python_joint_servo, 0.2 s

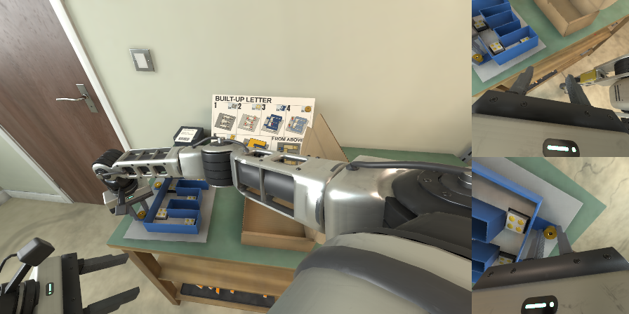R joints 69 1 -81 45 -111 81 -133, 547 -22 33, 0 0 -100, 5 100 0, 24. L joints 47 54 -68 125 -93 48 -33, 328 36 140, 0 -76 -65, -100 0 0, 64. Torso joints 462. Base. Head -39 39. Camera 106 -54 526, 60 -49 -63, -63 -77 0
right.servo_j([1.207, 0.012, -1.414, 0.782, -1.935, 1.414, -2.317])
right.gripper.move(0.024)
left.servo_j([0.825, 0.937, -1.186, 2.184, -1.618, 0.838, -0.581])
left.gripper.move(0.064)
torso.move(0.462)
base.move(0.000, 0.000, 0.000)
head.move(-0.684, 0.683)

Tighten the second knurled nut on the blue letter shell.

right.servo_j([1.195, 0.008, -1.392, 0.776, -1.960, 1.420, -1.869])
right.gripper.move(0.000)
left.servo_j([0.825, 0.936, -1.186, 2.183, -1.617, 0.838, -0.582])
